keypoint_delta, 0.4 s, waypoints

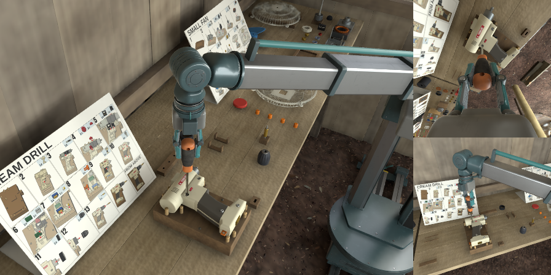R -13 661 678, 0 100 -1, 99 0 11, 31. Base. Camera 920, 3 67 74, 100 -5 0

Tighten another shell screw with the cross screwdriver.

R499504499509500506492500500 B500500500
